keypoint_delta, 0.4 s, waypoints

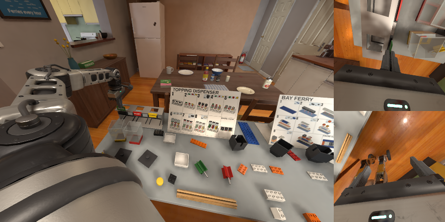R 347 320 -108, 0 100 0, 71 0 -71, 110. L -299 414 585, -5 100 0, -16 0 -99, 2. Base. Head 45 38. Camera 580, 0 61 79, 100 0 0

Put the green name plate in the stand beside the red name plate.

L508507498485499507483499498 B500500500
